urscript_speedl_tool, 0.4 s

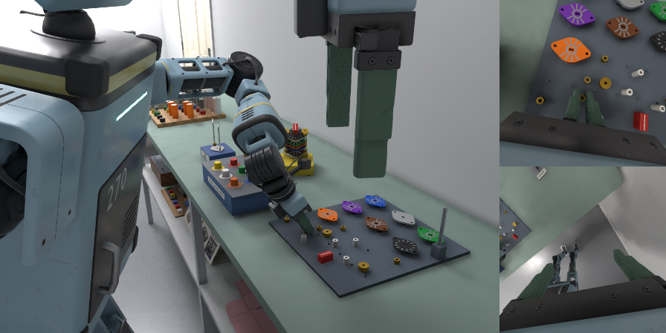R 78 106 326, 0 100 0, -2 0 -100, 110. L 115 521 889, 46 86 19, 38 0 -92, 11. Base. Camera 547, -2 37 93, 100 4 0

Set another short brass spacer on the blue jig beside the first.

speedl(in_tool([0.000, 0.000, 0.000, 0.00, 0.00, 0.00]), a=5) # right
rq_move(0) # right
speedl(in_tool([0.025, 0.001, -0.043, 0.00, 0.00, 0.00]), a=5) # left
rq_move(236) # left
set_base([0.000, 0.000, 0.000])
